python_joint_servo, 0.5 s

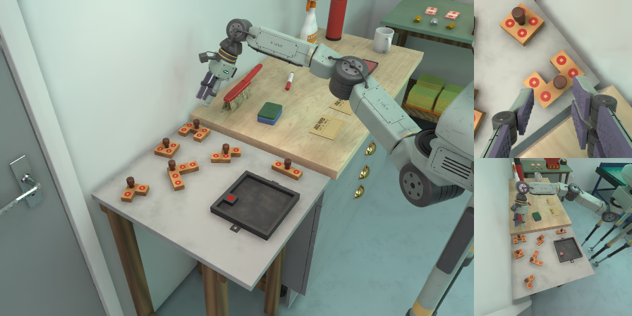R joints 25 107 -95 44 -53 78 -46, 949 85 118, 20 45 -87, 91 -42 -1, 39. Torso joints 619. Base. Camera 40 833 830, 55 -54 -64, -70 -71 0
arm.servo_j([0.428, 1.866, -1.664, 0.761, -0.926, 1.367, -0.802])
arm.gripper.move(0.039)
torso.move(0.619)
base.move(0.000, 0.000, 0.000)

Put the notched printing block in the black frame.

arm.servo_j([0.421, 1.860, -1.674, 0.781, -0.947, 1.285, -0.719])
